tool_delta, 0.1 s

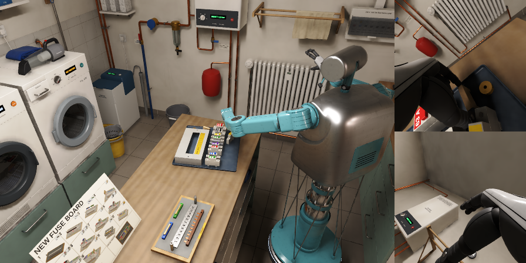R 683 720 1735, -30 22 93, -39 -91 9, 96, tips 15 -12 123, 21 106 124, 4 106 125. L 189 1129 1578, 0 100 0, -20 0 -98, 39, tips 15 -10 124, 15 -84 125, 6 -44 74. Base. Camera 2014, -2 58 81, 100 3 0

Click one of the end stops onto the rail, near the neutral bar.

R500500500t500500500i500500500m500500500 L500500499501500500495t500493500i500505500m500501500 B500500500
